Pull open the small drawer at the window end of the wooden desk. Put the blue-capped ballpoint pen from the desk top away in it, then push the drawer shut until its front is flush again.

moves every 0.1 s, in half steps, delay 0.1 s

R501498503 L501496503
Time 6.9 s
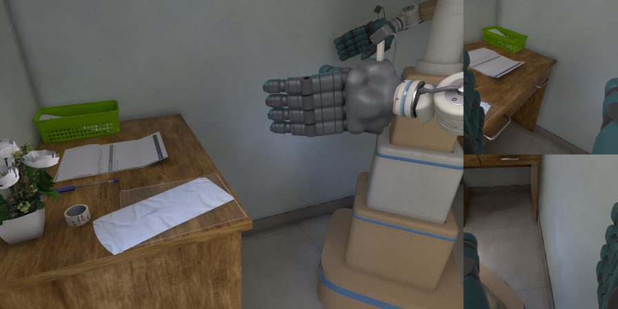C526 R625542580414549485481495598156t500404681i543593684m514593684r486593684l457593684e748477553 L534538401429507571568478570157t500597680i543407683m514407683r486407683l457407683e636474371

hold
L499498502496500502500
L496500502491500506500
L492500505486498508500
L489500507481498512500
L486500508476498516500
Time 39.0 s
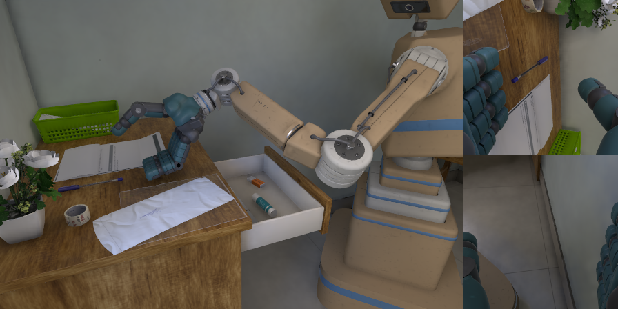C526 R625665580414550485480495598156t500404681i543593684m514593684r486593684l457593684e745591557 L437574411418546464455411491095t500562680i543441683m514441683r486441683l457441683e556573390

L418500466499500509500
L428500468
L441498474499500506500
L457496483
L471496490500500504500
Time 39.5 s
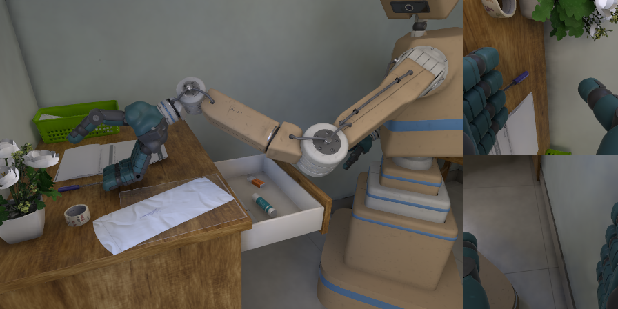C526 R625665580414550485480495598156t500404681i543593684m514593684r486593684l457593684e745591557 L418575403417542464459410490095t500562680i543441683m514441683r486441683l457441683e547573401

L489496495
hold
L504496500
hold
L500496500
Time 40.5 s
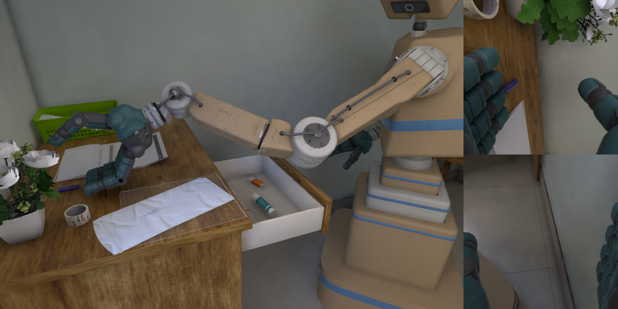C526 R625665580414550485480495598156t500404681i543593684m514593684r486593684l457593684e745591557 L407575399416540463461408490095t500562680i543441683m514441683r486441683l457441683e543571408

L453494481498500503500
L463502487
L477512491
L490518497499500502500
L498516499
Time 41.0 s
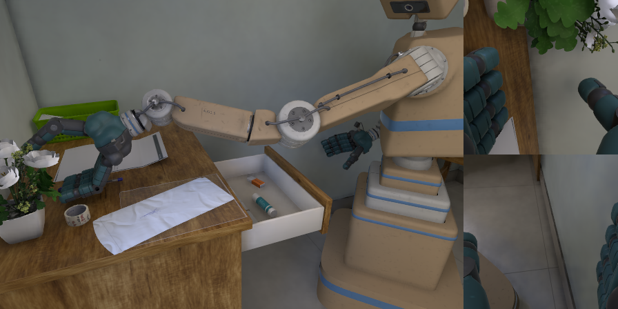C526 R625665580414550485480495598156t500404681i543593684m514593684r486593684l457593684e745591557 L397578395415538463463408491095t500562680i543441683m514441683r486441683l457441683e535564418

L503508499
hold
hold
L509504501
L517504503r500498500l500498500
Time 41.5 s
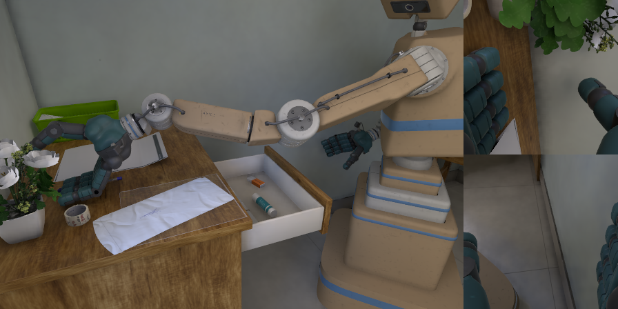C526 R625665580414550485480495598156t500404681i543593684m514593684r486593684l457593684e745591557 L396579395415537463463407491094t500562680i543442683m514442683r486442683l457442683e535564419

L528502508502500501500
L535502512r500497500l500497500
L543502514501500498500
L545502515r500496500l500496500
L543502514501500498500
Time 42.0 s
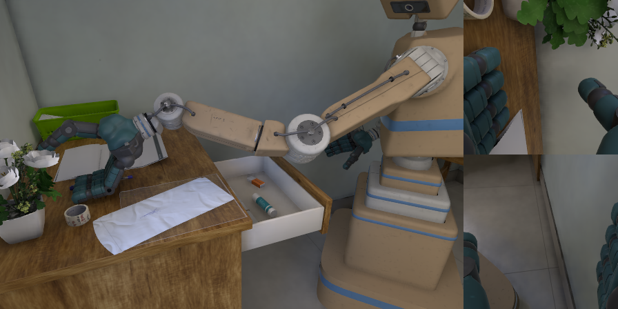C526 R625665580414550485480495598156t500404681i543593684m514593684r486593684l457593684e745591557 L404579398415537463464407490093t500562680i543443684m514443684r486443684l457443684e540570412

L538502514r500495500l500495500
L530504511502500497500
L522504506
L514504504r500495500l500495500
Lr500494500l500494500
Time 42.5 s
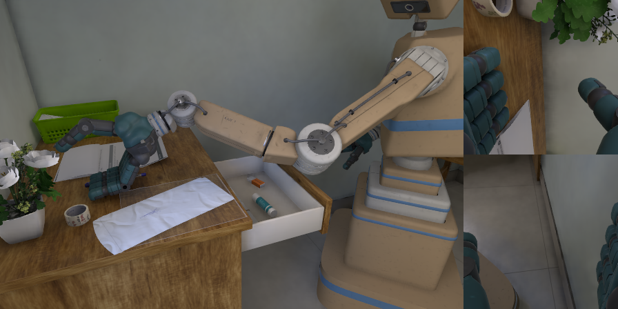C526 R625665580414550485480495598156t500404681i543593684m514593684r486593684l457593684e745591557 L411579400415538464464407489093t500562680i543443684m514443684r486443684l457443684e545574406

hold
hold
L514504504r500493500l500494500
L525504508l500493500
L540504515499502497500
L550504518
